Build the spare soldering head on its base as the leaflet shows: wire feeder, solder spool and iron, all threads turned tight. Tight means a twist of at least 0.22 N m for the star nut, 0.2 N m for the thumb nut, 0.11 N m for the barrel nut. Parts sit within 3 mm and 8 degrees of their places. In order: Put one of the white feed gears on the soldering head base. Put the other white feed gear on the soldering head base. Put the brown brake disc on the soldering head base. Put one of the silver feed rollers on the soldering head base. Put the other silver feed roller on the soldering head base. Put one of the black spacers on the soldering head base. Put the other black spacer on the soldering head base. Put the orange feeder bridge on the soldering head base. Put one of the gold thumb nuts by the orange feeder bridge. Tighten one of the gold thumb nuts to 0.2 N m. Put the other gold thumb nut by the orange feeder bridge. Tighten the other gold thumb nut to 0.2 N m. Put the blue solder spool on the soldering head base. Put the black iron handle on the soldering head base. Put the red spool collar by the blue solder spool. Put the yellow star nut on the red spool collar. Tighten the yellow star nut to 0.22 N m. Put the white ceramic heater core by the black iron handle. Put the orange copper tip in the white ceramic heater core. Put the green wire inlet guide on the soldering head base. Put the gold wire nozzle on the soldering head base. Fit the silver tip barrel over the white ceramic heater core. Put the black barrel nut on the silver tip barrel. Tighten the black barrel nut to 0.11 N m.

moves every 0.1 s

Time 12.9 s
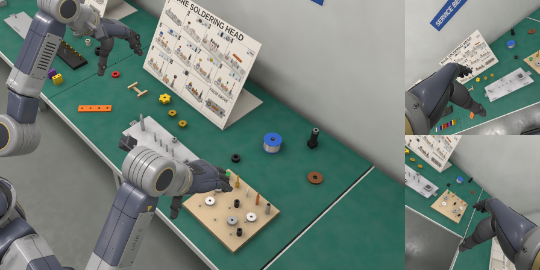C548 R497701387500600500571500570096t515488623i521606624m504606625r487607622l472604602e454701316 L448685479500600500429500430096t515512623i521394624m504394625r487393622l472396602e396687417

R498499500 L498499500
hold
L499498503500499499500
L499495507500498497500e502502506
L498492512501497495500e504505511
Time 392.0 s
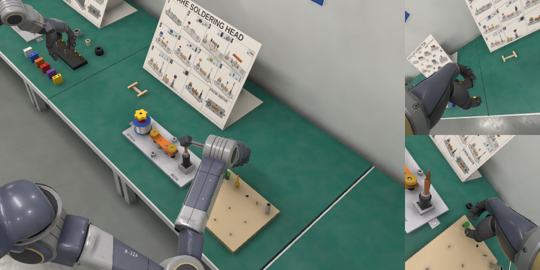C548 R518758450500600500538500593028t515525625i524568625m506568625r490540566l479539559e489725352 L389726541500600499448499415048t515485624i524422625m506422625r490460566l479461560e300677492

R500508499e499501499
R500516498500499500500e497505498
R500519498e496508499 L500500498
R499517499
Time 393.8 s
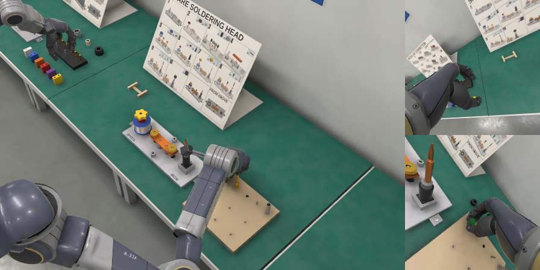C548 R518766450500600500537500593005t515536625i524556626m506556626r490540566l479539559e487728352 L389726541500600499448499415048t515485624i524422625m506422625r490460566l479461560e300677492

Rt501507497i499496498m500498498r500500499
Rt501511495i498495497m500496497r500500497l500500498
Rt501513496i499494498m500495498
Rm500495498r500500497l501500497
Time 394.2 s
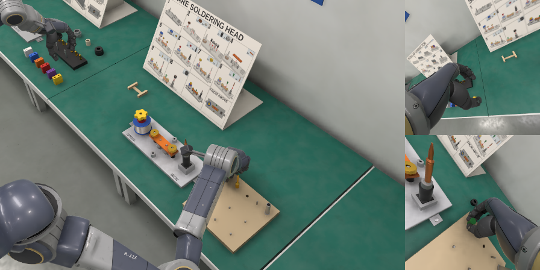C548 R518766450500600500537500593003t515538624i524556626m506555625r490540563l479539558e487728352 L389726541500600499448499415048t515485624i524422625m506422625r490460566l479461560e300677492

Rt501511497r500500497l501501497
Ri498493497
Rr500500497l500500498
Rr500500497l500500498
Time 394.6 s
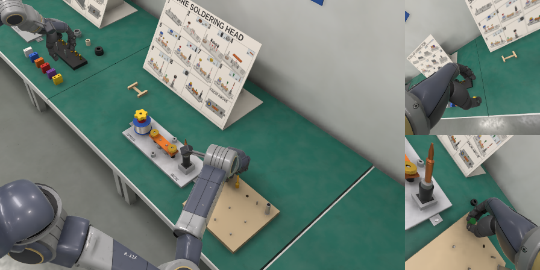C548 R518766450500600500537500593003t515538624i524556626m506555625r491540560l479540555e487728352 L389726541500600499448499415048t515485624i524422625m506422625r490460566l479461560e300677492

hold
R499497499r499501498l500501498
R499493499
R499489500
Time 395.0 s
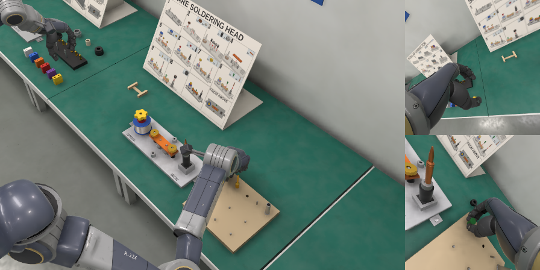C548 R518765450500600500537500593003t515538624i524556625m506555625r490541558l479540553e487727352 L389726541500600499448499415048t515485624i524422625m506422625r490460566l479461560e300677492

R499487500r500501499l500501499
R497484501500499500500
R494481504500497500500
R488479509501494500500r500501499l500501499
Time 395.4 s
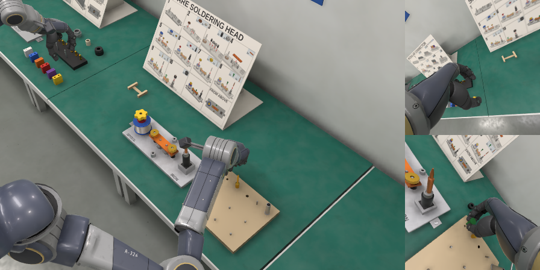C548 R516758451500600500535500594003t515538624i524556625m506555625r490541557l478541552e489725353 L389726541500600499448499415048t515485624i524422625m506422625r490460566l479461560e300677492

R481478515501491500500
R473478522501487500500e507487518
R466478529502483500500e507486524
R460480534502480500500e505488530
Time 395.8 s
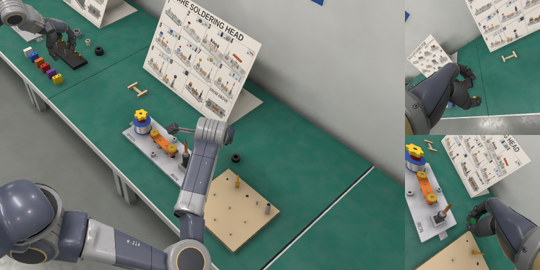C548 R505748461500600502516498599003t515538624i524556625m506555625r490542556l478542551e491719360 L389726541500600499448499415048t515485624i524422625m506422625r490460566l479461560e300677492

R455482538502478500500e503489537
R454488539502478500500e499493540
R456498537502479500500e495498538
R464512530502482500500e492504530
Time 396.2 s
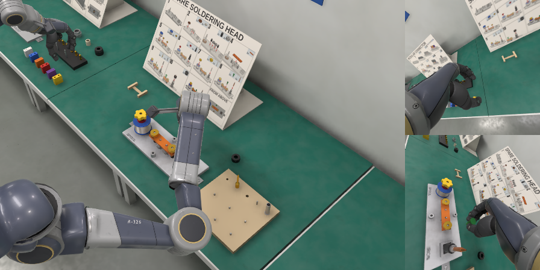C548 R485744478499600504482496598003t515538624i524556625m506555625r490542556l478542551e491716377 L389726541500600499448499415048t515485624i524422625m506422625r490460566l479461560e300677492

R475526520502487500500
R486533511501493500500
R493532504501497500500
R497522500
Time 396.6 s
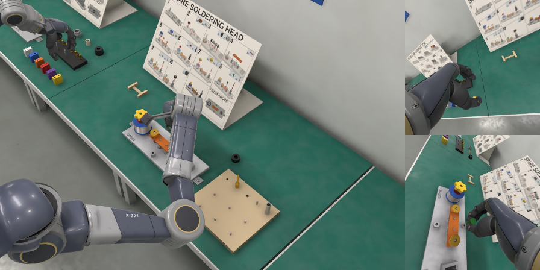C548 R477757485499600505469495595003t515538624i524556625m506555625r490542556l478542551e487722382 L389726541500600499448499415048t515485624i524422625m506422625r490460566l479461560e300677492

R499509498
R500501499
hold
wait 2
R500499498
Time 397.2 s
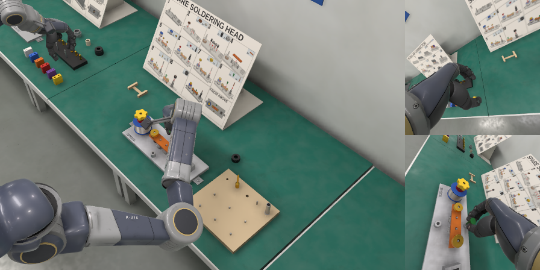C548 R477759485499600505469495595003t515538624i524556625m506555625r490542556l478542551e486724382 L389726541500600499448499415048t515485624i524422625m506422625r490460566l479461560e300677492

R501499497
hold
hold
hold
R501499500
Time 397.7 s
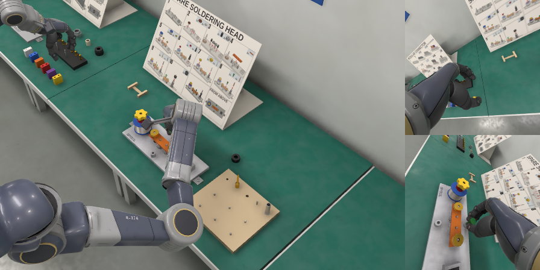C548 R477759484499600505469495595003t515538624i524556625m506555625r490542556l478542551e486724382 L389726541500600499448499415048t515485624i524422625m506422625r490460566l479461560e300677492

R502499502500500502500
R503499503499500502500
R503500502499500501500
R501502500
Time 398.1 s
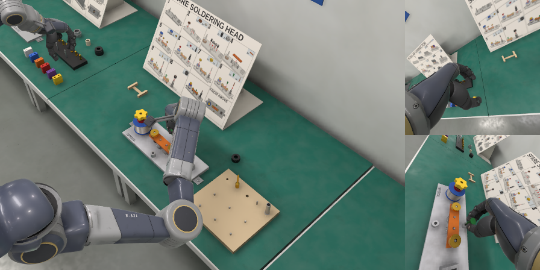C548 R478759486496600504469495595003t515538624i524556625m506555625r490542556l478542551e486723384 L389726541500600499448499415048t515485624i524422625m506422625r490460566l479461560e300677492

R500503498
R500503498
R500503499
R500502499t502511496m499494497r500501500
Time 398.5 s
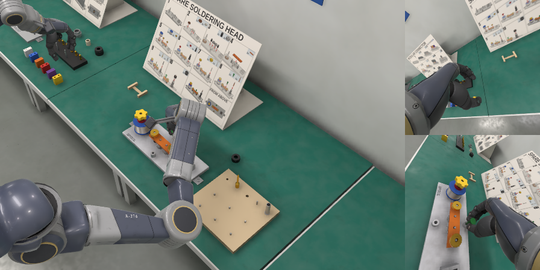C548 R478761486496600504469495595003t515538624i524556625m506555625r490542556l478542551e486724384 L389726541500600499448499415048t515485624i524422625m506422625r490460566l479461560e300677492

R500501499
R500501499
R500502498
R500502498m500496499
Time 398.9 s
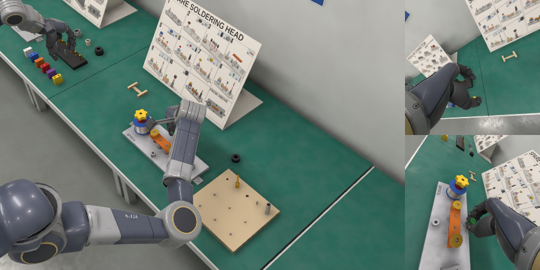C548 R478762486496600504469495595002t516538624i524556626m506554625r490543556l478542551e485724384 L389726541500600499448499415048t515485624i524422625m506422625r490460566l479461560e300677492

R500503499
R500504499
R499504499
R499504499e501499500
